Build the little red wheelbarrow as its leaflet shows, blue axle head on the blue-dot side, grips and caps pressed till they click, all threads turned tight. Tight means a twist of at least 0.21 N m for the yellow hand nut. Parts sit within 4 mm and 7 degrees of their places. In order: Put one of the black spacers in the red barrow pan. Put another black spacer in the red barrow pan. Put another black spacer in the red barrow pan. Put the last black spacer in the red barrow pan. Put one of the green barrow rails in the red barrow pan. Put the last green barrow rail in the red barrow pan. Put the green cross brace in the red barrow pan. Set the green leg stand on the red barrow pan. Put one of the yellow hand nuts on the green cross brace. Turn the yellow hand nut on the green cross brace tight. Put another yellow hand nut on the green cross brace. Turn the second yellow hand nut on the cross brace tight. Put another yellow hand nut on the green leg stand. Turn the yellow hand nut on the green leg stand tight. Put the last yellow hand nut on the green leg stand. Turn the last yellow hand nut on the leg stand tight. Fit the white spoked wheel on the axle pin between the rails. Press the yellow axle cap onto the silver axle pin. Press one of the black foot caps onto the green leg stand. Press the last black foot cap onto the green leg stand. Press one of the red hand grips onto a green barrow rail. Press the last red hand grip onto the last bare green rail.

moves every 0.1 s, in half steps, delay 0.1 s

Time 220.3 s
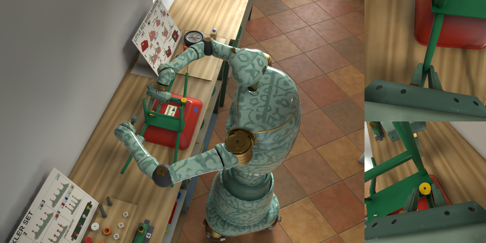C553 R462857529474576441408499539033e533816604 L447875493515594531591500458015e483816419

R503496497498410501500
R503496497499416502500
R502500499501420502500
R502500499500444500500
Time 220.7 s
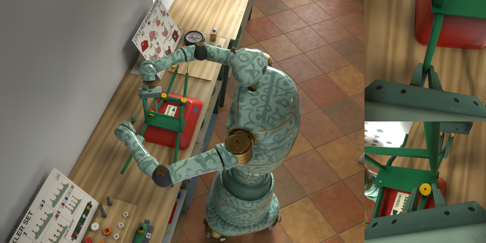C553 R463857529515576437403500476033e521810585 L447875493514594531591500458015e483816419

R502496499500474500467
R502502501502512501500
R501502502502550501500
R501502504502572501500
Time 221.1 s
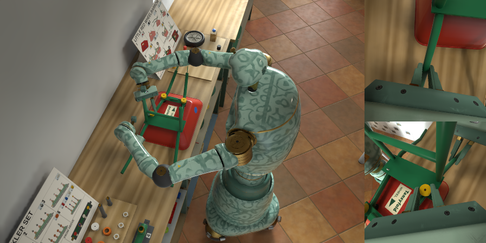C553 R463856528520576438405500468027e522811588 L447875493515594531591500458015e483816420

R499502504502580499500
R499502504502584499500
R501502504502586499500
R501502504499586498500e538512545
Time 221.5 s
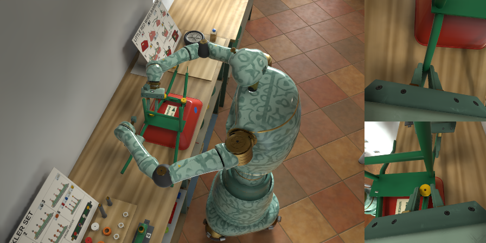C553 R462856528481576438404499527026e533815605 L447875493514594531591500458015e483816419

R504502505499584498500
R504504505499586498500
R504504505499590498500
R505502503499586498500
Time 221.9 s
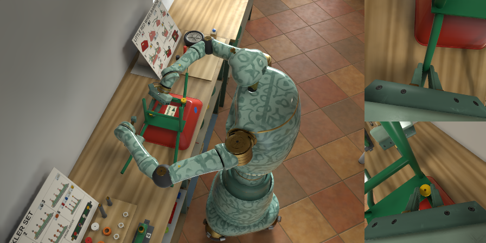C553 R461856529447575461439499579026e535816607 L447875493514594531591500458015e483816419

R505502503498554499500
R504502501498510499510
R506502500499458498507
R506504500499420498500
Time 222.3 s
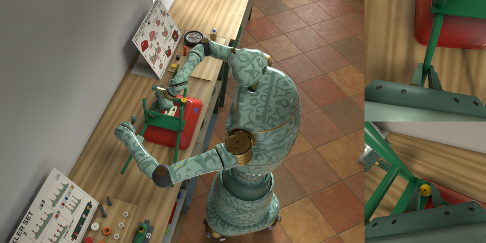C553 R461856529438575475462499592026e534815606 L447875493515594531591500458015e483816420

R506504500499410498500
R507504502499414498500
R502498501501416502500
R499496498501416502500
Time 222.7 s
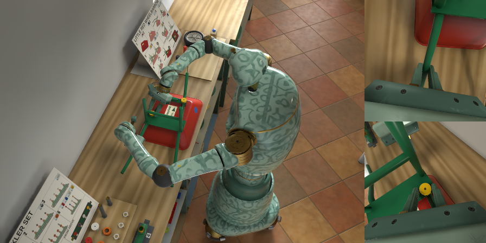C553 R462857529467576444414500551033e534814607 L447875493515594531591500458015e483816419

R501496498500414500500
R503496497498414501500
R503498497498416501500
R502500499499420502500
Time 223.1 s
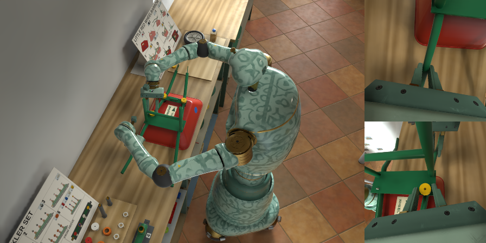C553 R463857529506576435400500491033e524811591 L447875493515594531591500458015e483816419

R502498499501442502500
R502498499501474502467
R501502502502512501500
R501504502502550499500
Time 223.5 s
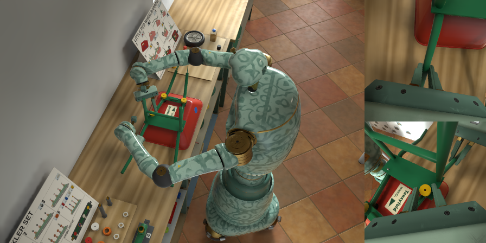C553 R463856528526576440408499460028e520809582 L447875493515594531591500458015e483816420

R499504504502572499500
R499504504502580499500
R499504504504584499500
R499504504502588499500
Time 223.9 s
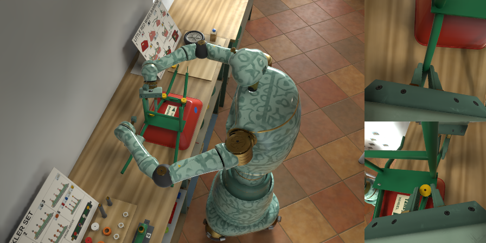C553 R462856528491576435401499512028e531813602 L447875493514594531591500458015e483816419

R501504504501584498500e536504546
R502504506499580498500
R504506505499582498500
R504506505499586498500
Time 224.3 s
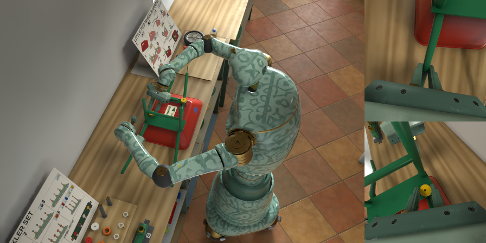C553 R462856528454575452426498567028e535813608 L447875493514594531591500458015e483816419

R506504505499586498500
R505504503498560499500
R504504501497524497500
hold
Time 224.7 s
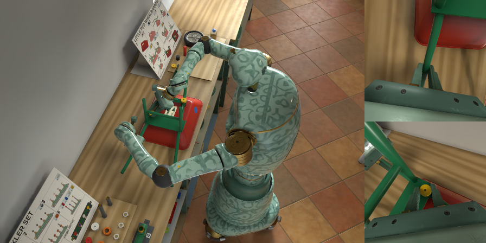C553 R461855529436574479467499595028e531812604 L447875493515594531591500458015e483816419

hold
R506504500499460498510
R506506498501422498505
R504504501499410498500
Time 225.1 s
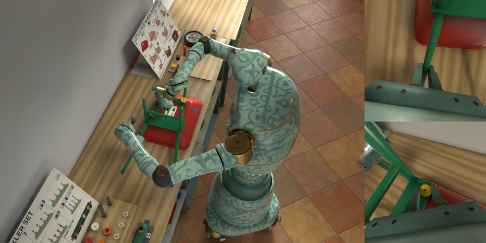C553 R462857529443576468450499587038e534812607 L447875493515594531591500458015e483816419

R501494498498416501500
R501494498496420501500
R502496499498418501500
R503498497498414501500
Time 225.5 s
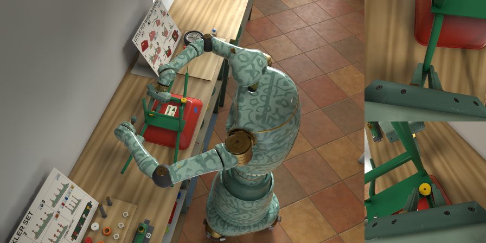C553 R462857529472576442409500542033e533812605 L447875493515594531591500458015e483816419

R503498497498414501500
R503496497499418502500
R504498499499422502500
R502500499500430500500
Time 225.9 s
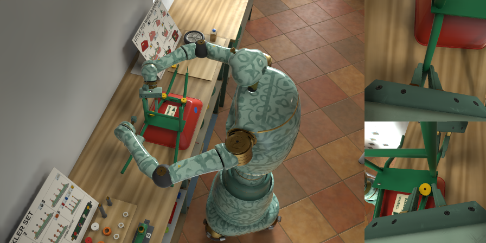C553 R463856529511576436402500482033e522809589 L447875493514594531591500458015e483816419

R502498499500458500500
R502498499502492501467
R501504504504532501500
R499504502502560501500
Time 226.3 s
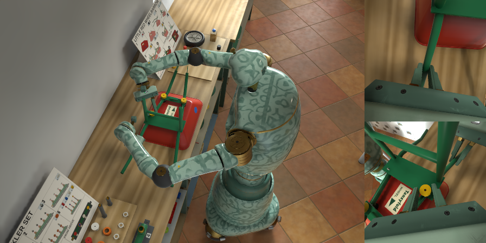C553 R463856528524576440407500462028e520808584 L447875493515594531591500458015e483816419

R499504504502574499500
R499504504502580499500
R499504504502582499500
R499504504502584499500
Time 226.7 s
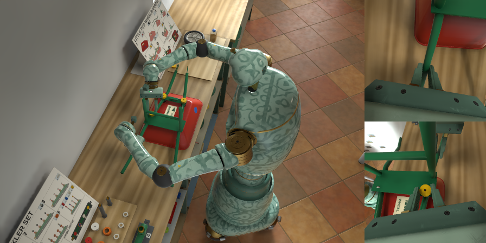C553 R462856528488576436401499517028e531812603 L447875493514594531591500458015e483816419

R501504504501582498500
R504504505499578498500e517488522
R504504505499578498500
R504504505499584498500
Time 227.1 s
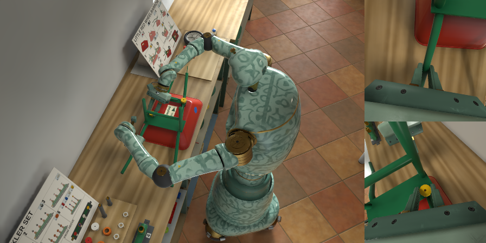C553 R461856528453575453428498569028e535809608 L447875493514594531591500458015e483816419

R505504503499582498500
R505502503499554498500
R504502501499514498510
R506504500499466498505
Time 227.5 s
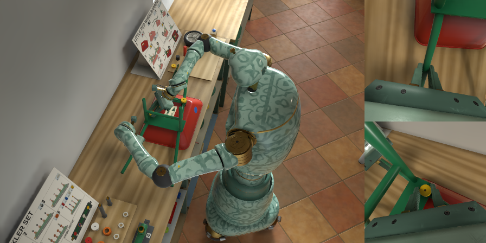C553 R461856529437575479467499594028e531808604 L447875493515594531591500458015e483816419

R506504500499428496500
R502498499498416499500
R501494498498418501500
R501494498499422502500
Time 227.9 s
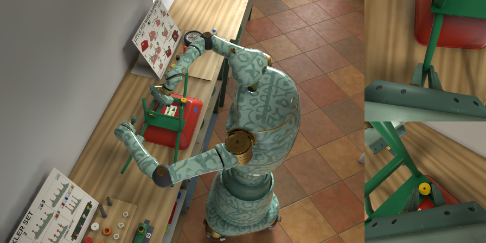C553 R462857529456576453427499568033e535808608 L447875493515594531591500458015e483816419

R501496498498422501500
R501498498498420501500
R503498497498416501500
R503498497498418501500
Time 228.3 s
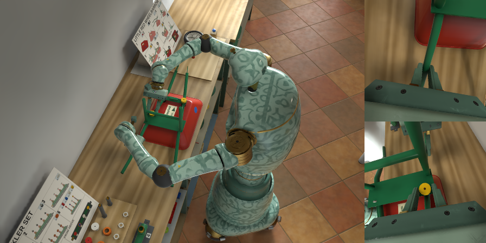C553 R462857529489576436401500517033e528810600 L447875493515594531591500458015e483816419

R503498497498420501500
R504500499501426502500
R502498499501450502500
R502498499501482502467
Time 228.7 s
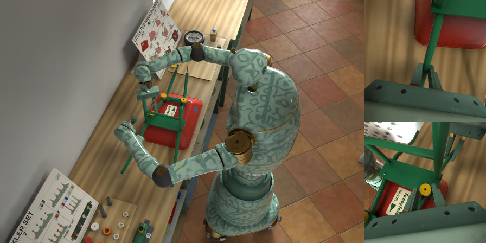C553 R463856529524576439407500462033e519807580 L447875493514594531591500458015e483816419

R501502502502520501500
R501502502504552499500
R501502502502572499500
R501502502502578499500
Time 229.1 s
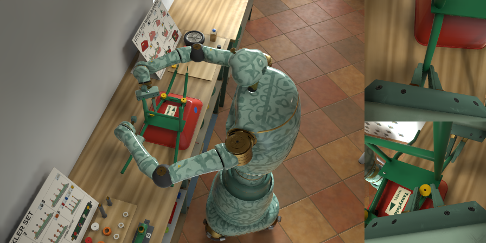C553 R462856528511576436402499483028e525809594 L447875493514594531591500458015e483816419

R499502504502582499500
R501502504501582498500
R501502504499580498500
R501502504499576498500e519488523
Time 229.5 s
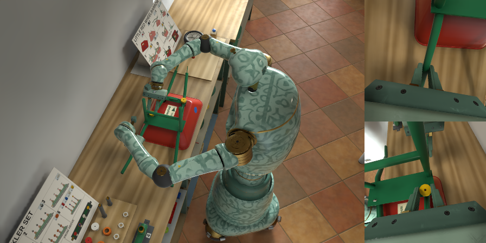C553 R462856528472576441409498542027e534808607 L447875493514594531591500458015e483816419

R503502503499574498500
R502504501499580498500
R502502501498584499500
R502502501498566501500
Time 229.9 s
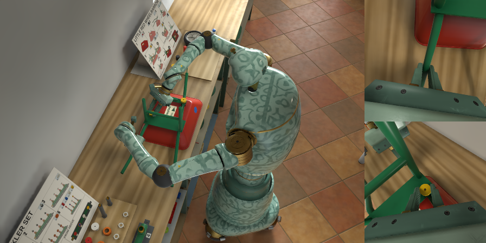C553 R461856529443575466447498585026e532806606 L447875493514594531591500458015e483816419

R502500501498532501500
R504502499498490499510
R504504499499448498507
R506504498499422498500
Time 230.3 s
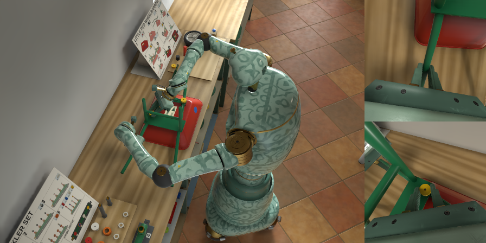C553 R462857529440575473458499591034e533806606 L447875493514594531591500458015e483816419

R503496497498418501500
R501494498496424501500
R501494498496426501500
R501496498498422501500
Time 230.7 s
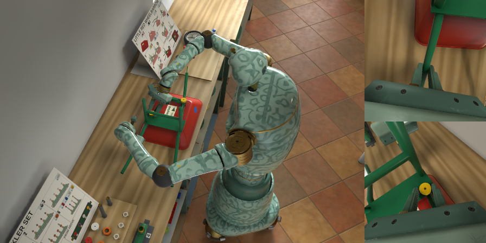C553 R462857529465576446415499553033e534807607 L447875493514594531591500458015e483816419

R503498497498418501500
R503498497498416501500
R503498497499418502500
R504498499501422502500
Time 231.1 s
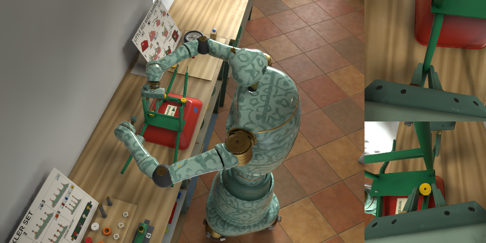C553 R462857529502576435400500497033e525808594 L447875493514594531591500458015e483816419

R504498499501430502500
R502498499500458500500
R502500499502492499467
R501502502502532501500
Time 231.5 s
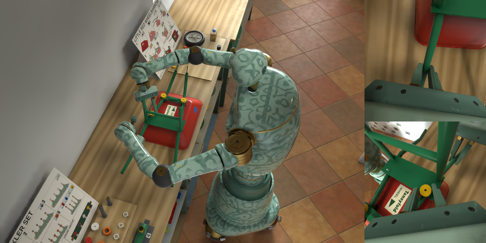C553 R463856528527576440409500459031e518807579 L447875493514594531591500458015e483816420

R501502502502560501500
R501502504502574501500
R501502504502580499500
R501502504502584499500
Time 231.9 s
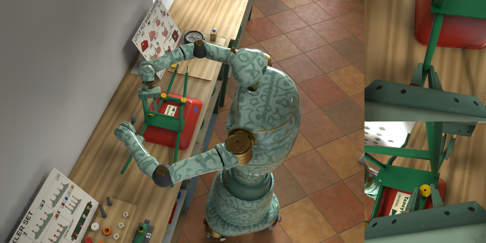C553 R462856528498576435400499502026e528809600 L447875493514594531591500458015e483816419

R501502504502580499500
R501502504500574500500
R504502505500572500500e516480520
R504502505501572498500
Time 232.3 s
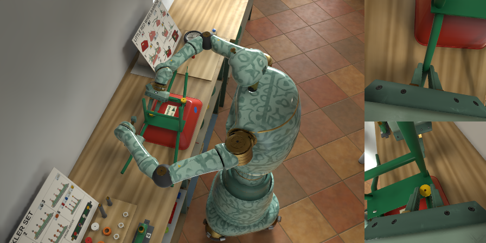C553 R461856528462575446417499556026e534805608 L447875493514594531591500458015e483816419

R506504505501576498500
R506504505499580498500
R505502503500564500500
R504502501500530500500
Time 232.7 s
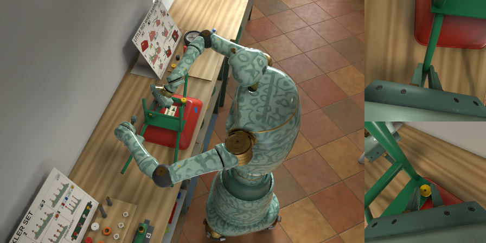C553 R461856529439575474460499592026e531803604 L447875493515594531591500458015e483816420

R506502500499508498500
hold
hold
R506502500499466498510
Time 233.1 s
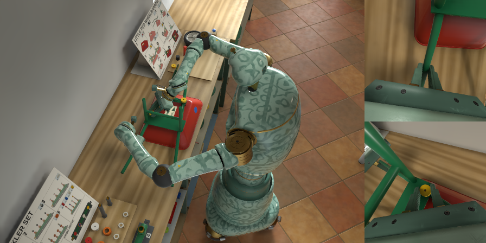C553 R461856529437575479467499594026e530803603 L447875493515594531591500458015e483816420

R508504500499430498507
R506500500498420501500
R501496498498424501500e510490512
R499494498498428501500
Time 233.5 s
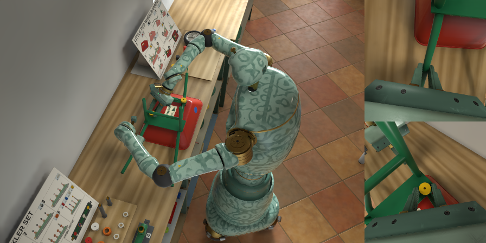C553 R462857529457576451425499566033e534803608 L447875493515594531591500458015e483816419

R501496498498428501500
R503498497498426501500
R503498497498420501500
R503498497499418502500
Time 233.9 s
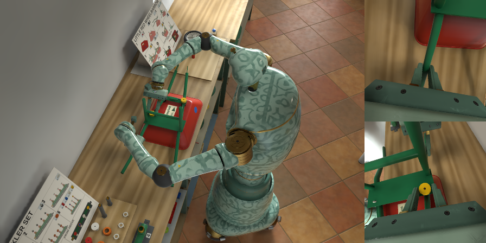C553 R462857529489576436402500517033e530807602 L447875493515594531591500458015e483816419

R503498497499420502500
R504500499500424500500
R502498499500434500500
R501498498501460502500
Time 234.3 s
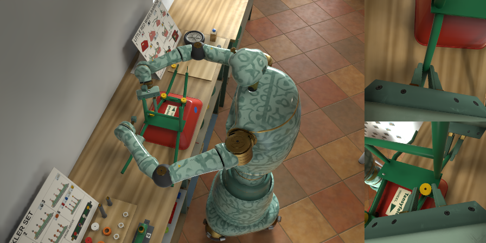C553 R463857529524575439407500463033e519806581 L447875493515594531591500458015e483816419

R502500499502496501467
R501504502504534501500
R499502502502562501500
R499502502502574499500
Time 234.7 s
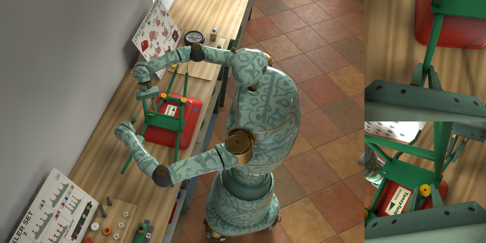C553 R463857528511576436402499481026e523807590 L447875493514594531591500458015e483816420

R499502504502578499500
R499502504502582499500
R501502504502580499500
R501502504500572500500e524460532
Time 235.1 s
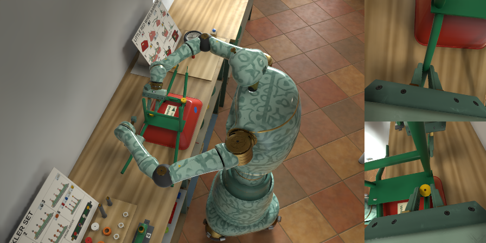C553 R462856528473576440408499539026e532805606 L447875493514594531591500458015e483816419

R504502505500566500500e513462517
R504502505502566499500
R504502505501568498500
R506502505501574498500
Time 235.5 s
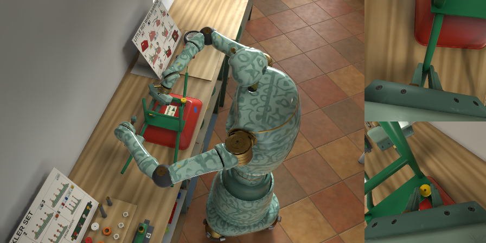C553 R461856528447575460438499579026e533799607 L447875493514594531591500458015e483816419

R506502505500570500500
R505500503498542501500
R504502501499506498510
R506502500499466498507
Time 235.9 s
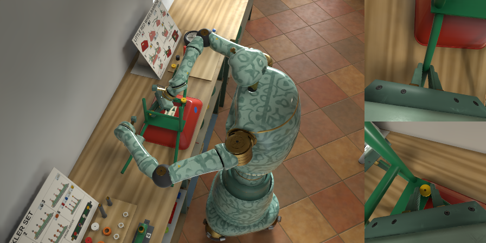C553 R461856529437574477465499594028e530799603 L447875493515594531591500458015e483816420

R506502500499436498500
R504500499499426498500
R501498498498428501500
R499494498499434502500
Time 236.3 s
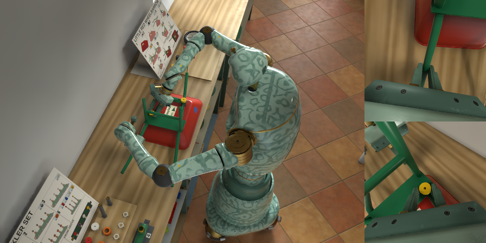C553 R462857529456576452425499567033e534799607 L447875493515594531591500458015e483816420

R499496498498436501500
R501498498500430500500
R503498497498422501500
R505498496498418501500
